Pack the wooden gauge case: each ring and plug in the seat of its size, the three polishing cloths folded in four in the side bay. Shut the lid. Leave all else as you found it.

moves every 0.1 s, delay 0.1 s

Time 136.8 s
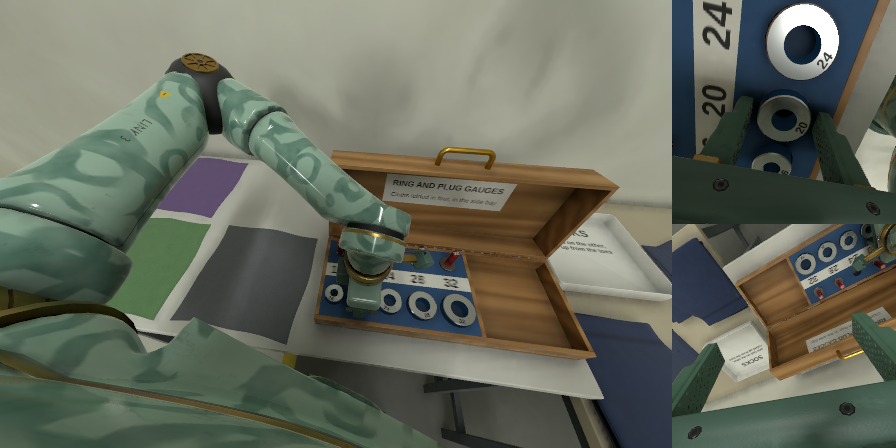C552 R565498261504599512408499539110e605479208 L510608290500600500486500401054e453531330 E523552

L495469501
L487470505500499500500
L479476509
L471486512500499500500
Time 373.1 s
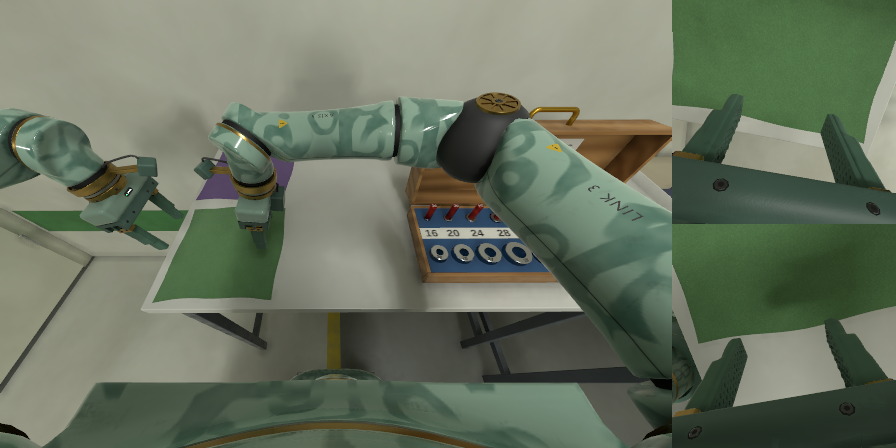C554 R459599317486599499497500600068e537538305 L409599316523597501502500400068e363539252 E500554

hold
R501500501
hold
hold
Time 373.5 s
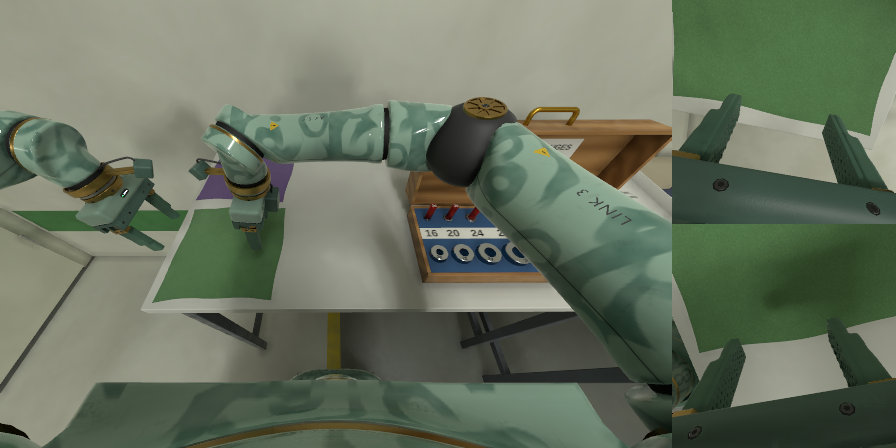C554 R458600317486599499498500600071e536539305 L407600316523597500502500400071e363539252 E500554

hold
R501503500 L501503499
R501508500 L501507499
R501513499 L501512499
R501515499 L501516499
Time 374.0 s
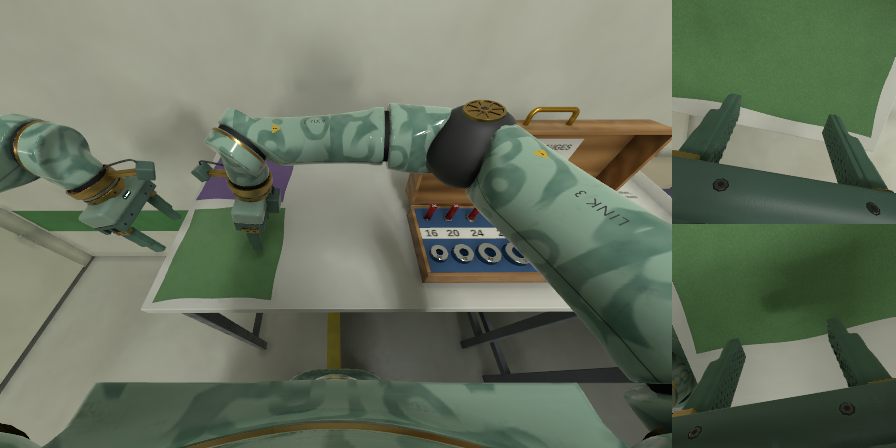C554 R458602318486599500498500600071e536541305 L407602316523597500502500400071e363540252 E500554

R501518499 L501518499
R501519500 L501518499
R502519499501499500500 L501518499
R502517500 L501518499e501501503
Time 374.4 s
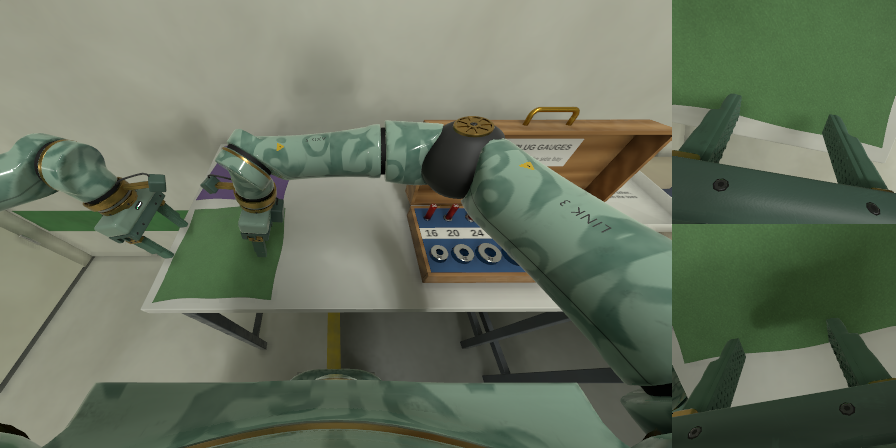C554 R458610318486599499497500600071e536545304 L408610316522597500502500400071e363542253 E500554

R502515499 L501515499
R501513500 L501512499501499500500
R500509500 L501509498
R500506499 L501506499
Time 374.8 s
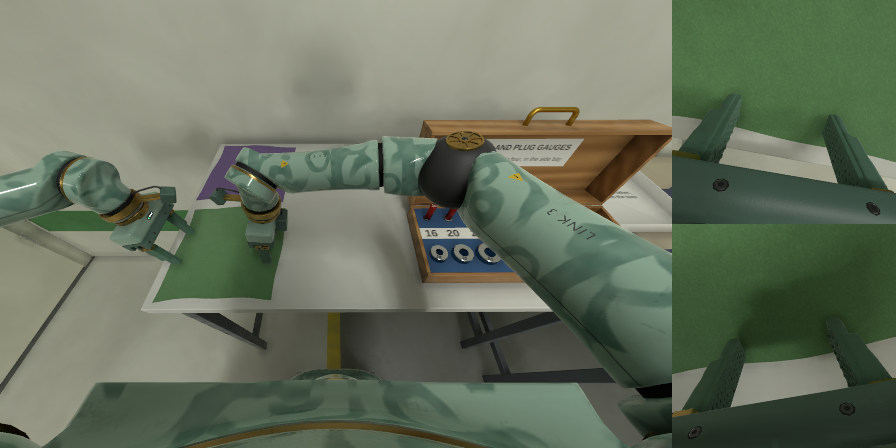C554 R459616318486599500497500600071e536549304 L408616316522597501503500400071e364542254 E500554

R501503499
hold
hold
hold
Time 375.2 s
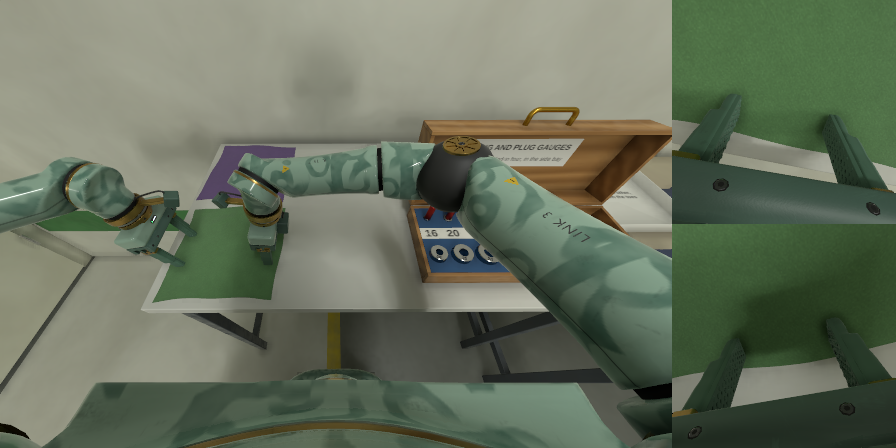C554 R459618318486599500497499600071e536549304 L408617316522597501503500400071e364543254 E500554

hold
hold
L499499500
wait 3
R500500500 L501500499
R500501500 L501501499
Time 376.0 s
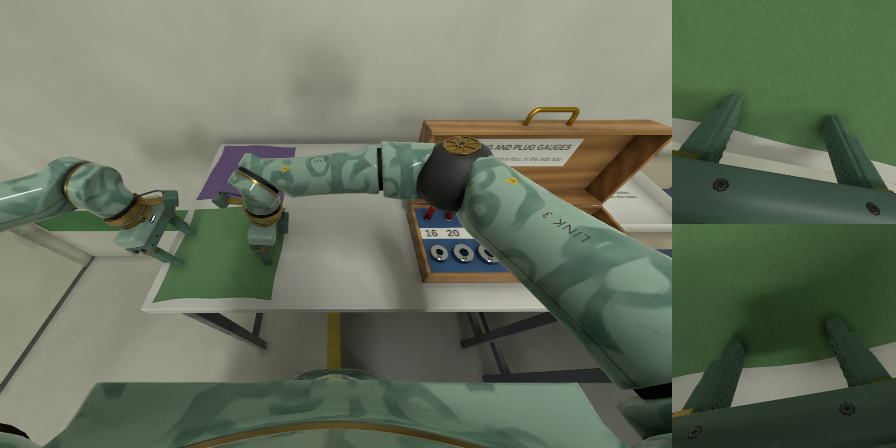C554 R459618318486599500497499600071e536549304 L408617316522597501503500400071e364543254 E500554

R500502499 L500502499
R500503499 L500503500
R500503499500500500497 L500503500500500500497
R500503499500500500496
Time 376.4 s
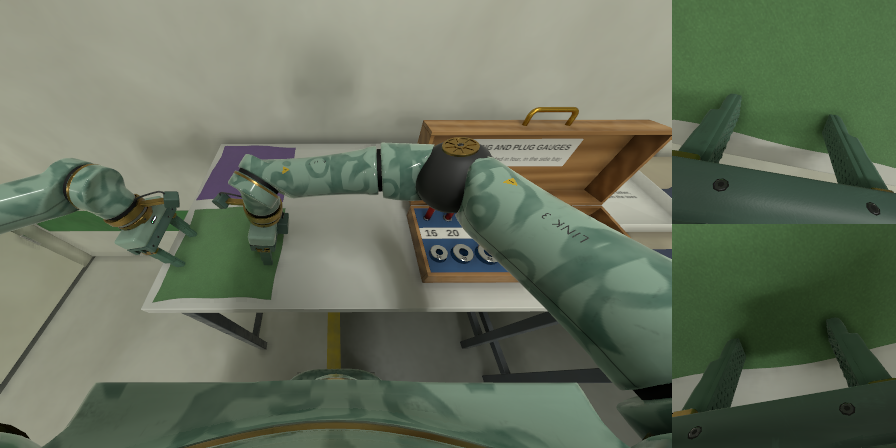C554 R459618318486599500497499600068e536550304 L408618316522597501503501400068e363543255 E500554

R500503500500500500496 L500503499499500500496
R501503500500500500496
L500502499500500500497
R500502500
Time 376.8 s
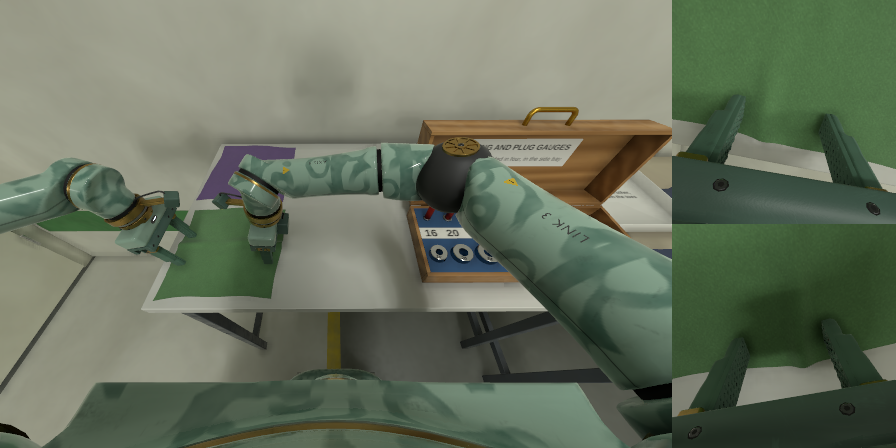C554 R459618318486599500497499600063e536550304 L408618316522597501503501400062e364543254 E500554

R500502500500500500496 L500502499499500500496
hold
R501502500500500500496 L500503500500500500497
hold
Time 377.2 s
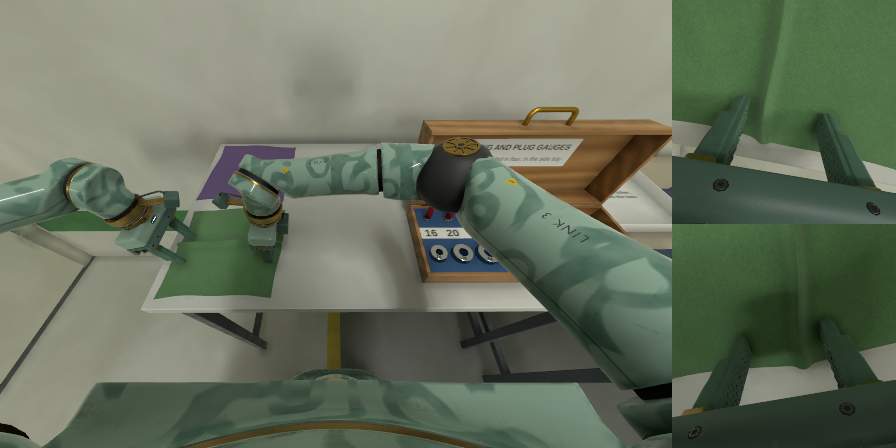C554 R459618318486599500497499600056e536550304 L408618316522597501503501400056e364543254 E500554

L500502499
R500503500
R500503500500500500496 L500502499500500500496
hold
R500502500500500500496 L500503500499500500497
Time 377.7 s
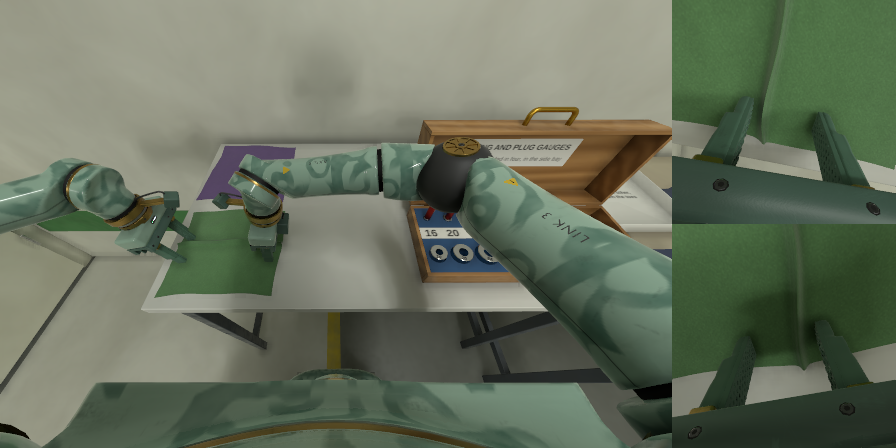C554 R459618318486599500497499600052e536550304 L408618316522597502503501400052e363543254 E500554

hold
L500502500
hold
R501503500500500500496 L500502499500500500496
